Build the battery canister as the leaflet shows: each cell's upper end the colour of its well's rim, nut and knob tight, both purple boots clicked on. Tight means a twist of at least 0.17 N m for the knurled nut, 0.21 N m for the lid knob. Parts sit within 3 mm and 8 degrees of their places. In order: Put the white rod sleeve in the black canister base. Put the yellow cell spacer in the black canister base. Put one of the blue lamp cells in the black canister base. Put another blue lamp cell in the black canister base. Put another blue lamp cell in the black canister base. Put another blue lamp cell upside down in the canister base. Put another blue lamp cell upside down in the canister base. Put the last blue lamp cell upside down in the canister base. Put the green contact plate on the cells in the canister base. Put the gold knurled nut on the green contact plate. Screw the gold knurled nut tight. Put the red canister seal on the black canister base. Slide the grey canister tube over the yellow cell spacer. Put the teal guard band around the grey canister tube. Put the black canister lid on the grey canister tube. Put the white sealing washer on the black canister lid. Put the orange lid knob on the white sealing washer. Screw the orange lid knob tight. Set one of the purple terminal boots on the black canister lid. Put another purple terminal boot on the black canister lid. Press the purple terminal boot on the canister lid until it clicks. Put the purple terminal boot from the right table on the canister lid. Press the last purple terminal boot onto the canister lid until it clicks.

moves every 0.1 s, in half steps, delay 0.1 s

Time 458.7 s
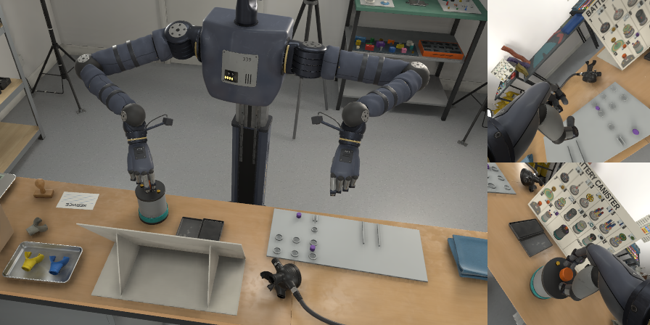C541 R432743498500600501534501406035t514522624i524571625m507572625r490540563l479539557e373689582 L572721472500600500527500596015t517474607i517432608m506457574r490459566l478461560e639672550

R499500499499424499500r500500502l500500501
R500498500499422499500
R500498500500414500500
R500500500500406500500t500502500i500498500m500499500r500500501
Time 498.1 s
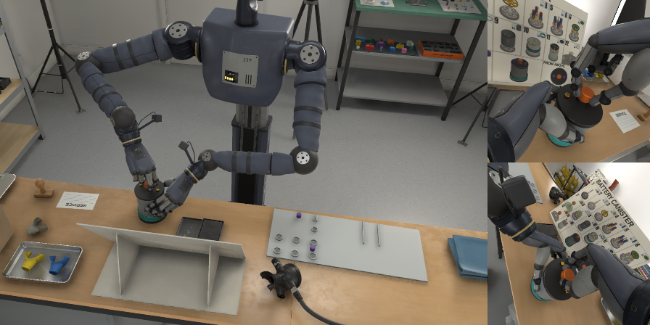C541 R432744499501600499554499416017t516530623i523560625m504564625r490542556l478541551e372689585 L433760498417554509510499600087t515504625i521398626m505405625r488405621l472404607e554726510

R494500500501570501500
R494500500501582501500t500528488i498485494m502482492
R493498498501578501500t501529488i498484494m501481492
R493498498500550503500t502531487m500480491
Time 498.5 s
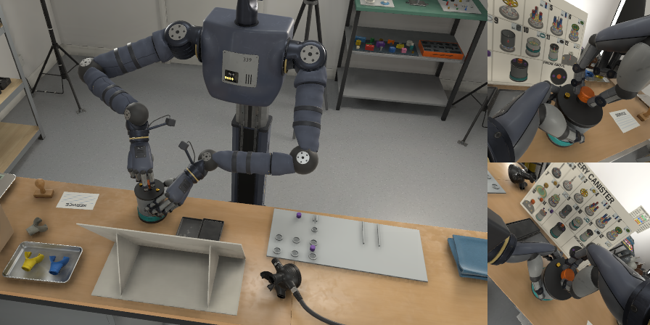C541 R432744499501600500509500400017t513530623i524560625m506565625r490543556l478541551e373694584 L433760498417554509510499600087t515504625i521398626m505405625r488405621l472404607e554725510

R493498501500518503500t504531487
Rm500479490
hold
hold
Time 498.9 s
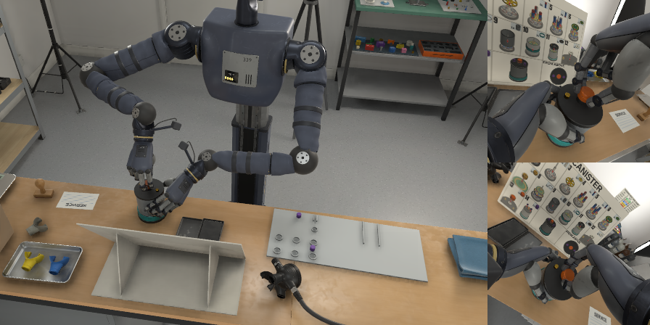C541 R432744499501600499495499400017t512530623i525558625m508565626r490543556l478541551e375697582 L433761498417554509510499599087t515504625i521399626m505405625r488405621l472404607e554725510

R500500500500500500500t505532486
hold
Lt498461499i500517503m500511500
Rt506532486
R500500500500500500500
Rt507532486
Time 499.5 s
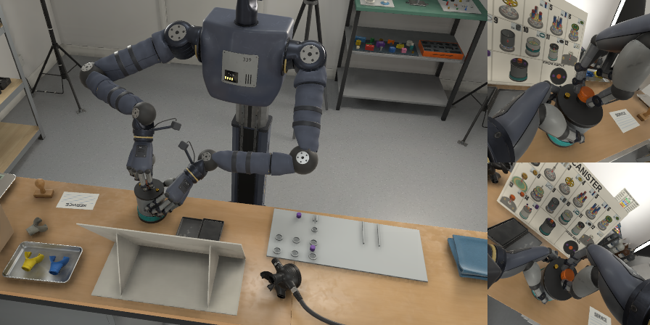C541 R432744499501600499495499400017t512529623i525558624m509565625r490543556l478541551e375697582 L433761498417554509510499600087t515504625i522399626m505405625r488405621l472404607e554726510

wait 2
Rt508533486
R500498500500502500500t504519494i497493497m497488495
R497498500501506501500t500502500i500499500m500499500
R496498501503492503500t500499500i500501500m500501500
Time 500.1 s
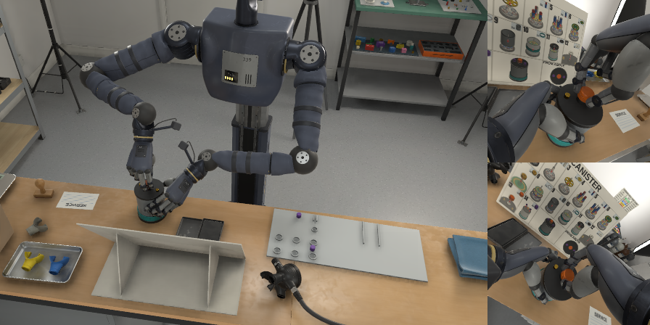C541 R432744499501600499494499400018t513529624i525559625m508565625r490543556l478541551e375697582 L433761498417554509510499600087t515504625i522399626m505405625r488405621l472404607e554726510

R496498501501458501500t500498500i500502500m501502500
R496498501500430500500t500497499i500503499m501503499
R497498500500422500500t500495500i500508500m500506500r500499502l500499501
R500498500500420500500i500509500m498505500r500497503l500499503
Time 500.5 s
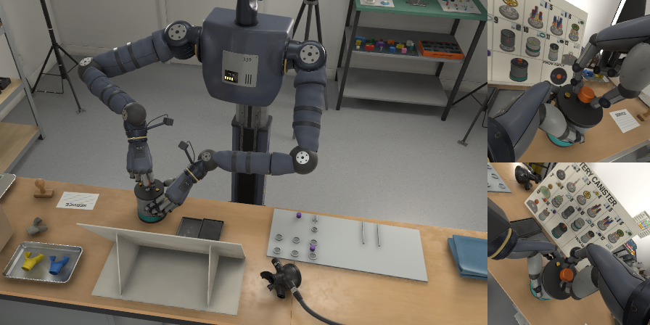C541 R431744499500600500529500404025t513526623i526564625m510568625r490543556l478541551e373694585 L433761498417554509510499600087t515504625i522399626m505405625r488405621l472404607e554726510

R500498500499420499500t501498501i498507500m497501500r500498506
R501498499499436499500t501500501i498503501r500500504l501499506
R501498499499468499500t501501500i499500500r500500503l501500504
Rt501501500r500500502l500500503
